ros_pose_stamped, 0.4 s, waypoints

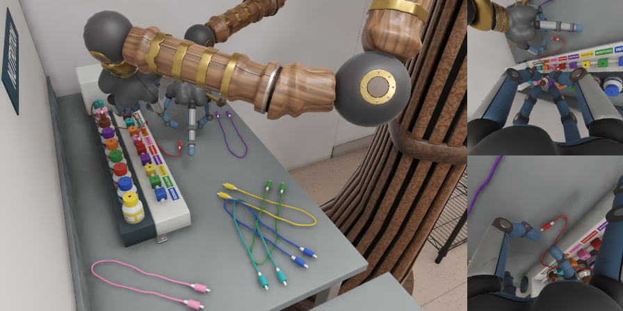R 594 131 925, 21 11 -97, 85 46 24, 31, tips 0 -25 163, 146 0 157, 0 25 163, -144 0 159. L 613 311 1128, 22 -60 -77, -85 27 -45, 28, tips 0 24 179, 24 0 179, 0 -24 179, -23 0 179. Base. Camera 219 988 1562, 19 -75 -63, -97 -24 1
right_pose: {position: {x: 0.5942, y: 0.1314, z: 0.9255}, orientation: {x: 0.508, y: 0.853, z: 0.103, w: 0.062}}
right_gripper: {position: 0.0307}
right_thumb: {thumb_x: 0.0000, thumb_y: -0.0250, thumb_z: 0.1627}
right_index: {index_x: 0.1462, index_y: 0.0003, index_z: 0.1574}
right_middle: {middle_x: 0.0001, middle_y: 0.0253, middle_z: 0.1626}
right_ring: {ring_x: -0.1442, ring_y: 0.0001, ring_z: 0.1593}
left_pose: {position: {x: 0.6127, y: 0.3112, z: 1.1283}, orientation: {x: 0.503, y: -0.794, z: 0.333, w: 0.075}}
left_gripper: {position: 0.0283}
left_thumb: {thumb_x: 0.0000, thumb_y: 0.0240, thumb_z: 0.1791}
left_index: {index_x: 0.0238, index_y: 0.0002, index_z: 0.1788}
left_middle: {middle_x: -0.0002, middle_y: -0.0239, middle_z: 0.1788}
left_ring: {ring_x: -0.0231, ring_y: 0.0003, ring_z: 0.1791}
base: {forward: 0.0000, left: 0.0000, turn_left: 0.000}

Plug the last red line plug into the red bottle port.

right_pose: {position: {x: 0.5947, y: 0.1325, z: 0.9199}, orientation: {x: 0.508, y: 0.853, z: 0.103, w: 0.061}}
right_gripper: {position: 0.0281}
right_thumb: {thumb_x: 0.0000, thumb_y: -0.0238, thumb_z: 0.1628}
right_index: {index_x: 0.1457, index_y: 0.0003, index_z: 0.1576}
right_middle: {middle_x: -0.0003, middle_y: 0.0244, middle_z: 0.1627}
right_ring: {ring_x: -0.1463, ring_y: 0.0001, ring_z: 0.1572}
left_pose: {position: {x: 0.6125, y: 0.3113, z: 1.1283}, orientation: {x: 0.503, y: -0.794, z: 0.333, w: 0.075}}
left_gripper: {position: 0.0284}
left_thumb: {thumb_x: 0.0000, thumb_y: 0.0237, thumb_z: 0.1793}
left_index: {index_x: 0.0234, index_y: 0.0000, index_z: 0.1790}
left_middle: {middle_x: -0.0002, middle_y: -0.0237, middle_z: 0.1790}
left_ring: {ring_x: -0.0234, ring_y: 0.0002, ring_z: 0.1793}
base: {forward: 0.0001, left: 0.0001, turn_left: 0.000}
